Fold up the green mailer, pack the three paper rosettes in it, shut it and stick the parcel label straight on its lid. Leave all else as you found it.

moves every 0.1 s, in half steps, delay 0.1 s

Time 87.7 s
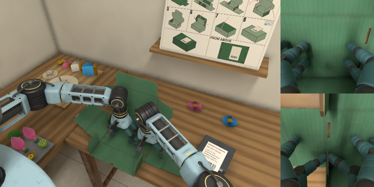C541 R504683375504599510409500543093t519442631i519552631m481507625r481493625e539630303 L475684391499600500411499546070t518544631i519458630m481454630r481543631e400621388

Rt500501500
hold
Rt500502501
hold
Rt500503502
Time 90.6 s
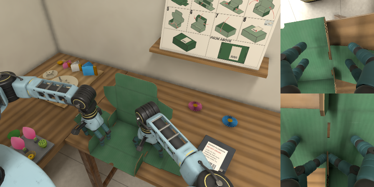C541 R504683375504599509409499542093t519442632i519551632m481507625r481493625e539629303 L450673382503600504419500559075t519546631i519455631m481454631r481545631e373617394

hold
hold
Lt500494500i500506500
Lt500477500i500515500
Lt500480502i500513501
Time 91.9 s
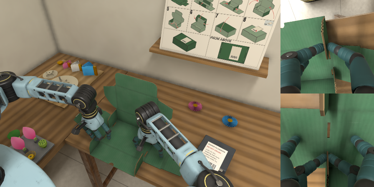C541 R504683375504599509409499542093t519442632i519551632m481507625r481493625e539629303 L450673382503600504419500559001t519507630i519490625m481454631r481545631e373617394

Lt500496499i500514492
Lt500493498i500514492
L501502502t500490497i500513492
Lt500487495
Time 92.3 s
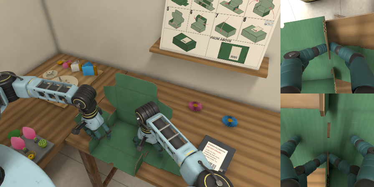C541 R504683375504599509409499542093t519442632i519551632m481507625r481493625e539629303 L450672382503600504419500559000t519509631i519494623m481454631r481545631e373617394

L504502507t500484493
L506502513500498500500
L511502519502498499500e506492500
L515504527503496497500
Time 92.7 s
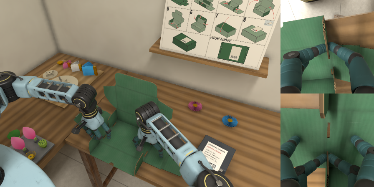C541 R504683375504599510409499542093t519442632i519551632m481507625r481493625e539629303 L450672383503600504419500559000t519506631i519493624m481454631r481545631e374617394

L517508533505496496500
L520512538506494495500
L522516544506492495500t498499499
L522522547508492493500t497499498
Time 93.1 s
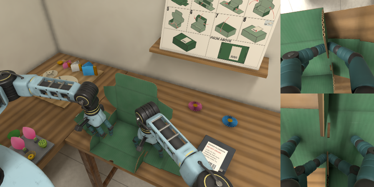C541 R504683375504599510409499542093t519442632i519551632m481507625r481493625e539630303 L452672387504600506418500557000t520506631i519493623m481454631r481545631e375615394

L522530547509492495500t497497497
L522534544509492495500t497492495
L520540538509492495500t498485493
L516544534506492495500t500480491
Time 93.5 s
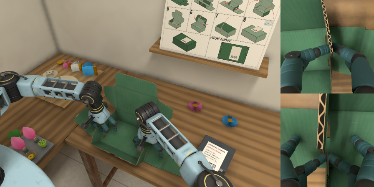C541 R504683375504599510409499542093t519442632i519551632m481507625r481493625e539630303 L456675394506599510415500553000t517512631i519498620m481454631r481545631e377617394

L512544526
R500524500499500498500 L508542519503498497500
R500516500490502503500 L505532512
R498506501482504507500 L502524506i500513493
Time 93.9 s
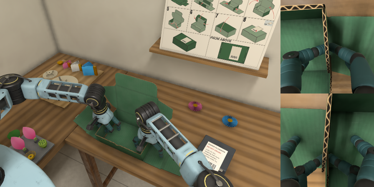C541 R504683375504599509409499542093t519442632i519551632m481507625r481493625e539630303 L458681398507599513414500550000t518508630i519494622m481454631r481545631e378619394

R498502501482504507500 Lt499486493i500514492
Rt500500498i500500498 Lr500499500
Rt499498497i500501498 Li500515492r500498500
Rt499498498i500500499 Lr500499500
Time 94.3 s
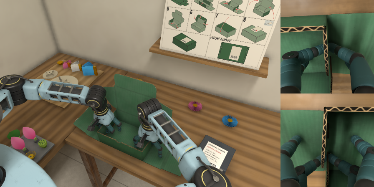C541 R504683375500600501410500544091t519444632i519552632m481507625r481493625e537630306 L458683399507599513414499551000t518506629i519493622m481454631r481546631e379620394

hold
Rt500500501
Rt500518501i500487501
Rt500531501i500483501
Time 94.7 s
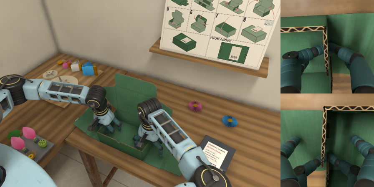C541 R504683375500600501410500544093t518443631i519551631m481507625r481493625e537629306 L458683399507599513414499551000t518507630i519493622m481454631r481545631e379620394

Rt500527502i500483501
Rt500521501i500483500
Rt500519499i500483498
Rt500520498i500483498
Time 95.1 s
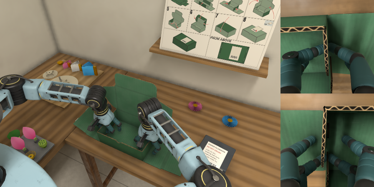C541 R504683375500600501410500544042t518474633i519532632m481507625r481493625e537629306 L458683399507599513414499551000t518507630i519493622m481454631r481545631e379620394

Rt501520496i500484496 L500512503
Rt500516496i500484495
Rt500507498i500484494
hold
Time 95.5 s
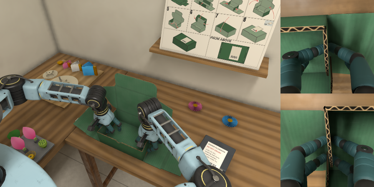C541 R504683375500600501410500544001t519496629i519514628m481507625r481493625e537629306 L458683399507599513414499551000t518507630i519493622m481454631r481545631e379620394

Rt500498501i500485493
Rt500498501i500485493
Rt500498501i500486493
Rt500501500i500486492
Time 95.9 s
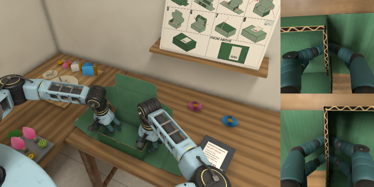C541 R504683375500600501410500544000t519492631i519507626m481507625r481493625e537629306 L458683399507599513414499551000t518507630i519493622m481454631r481545631e379620394

Rt500506498i500486492
Rt500510496i500486492 Lt499489495i500512494
Lt500496498i500505498
Lt500501500i500499500m500499500r500501500
Rt500505498 Lt500503500i500497500m500497500r500503500
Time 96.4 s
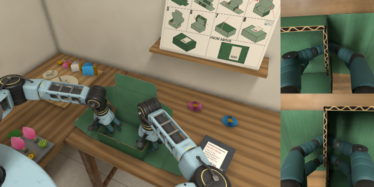C541 R504683375500600501410500544000t519491631i519505626m481507625r481493625e537629306 L458683399507599513414499551000t518507629i519493622m481454631r481545631e379620394

Rt500508497 Lt500505501i500496501m500494500r500506500
Rt500512495 Lt500522502i500486505m500495500r500508500
Rt500515492 Lt500530502i500479507m500500501r500508500
Rt500518490 Lt500534502i500482507m500505500
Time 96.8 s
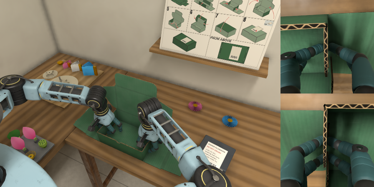C541 R504683375500600501410500544000t519491631i519505626m481507625r481493625e537629306 L459683399507599513414500551010t518511628i519485625m481449631r481550631e379620394

Rt500521489 Lt500530501m500509500r500499500
Lt500517501i500494502m500502500r500496500
L496508501t500499501m500512500r500488500
L497492500t500494501m500512500r500487500
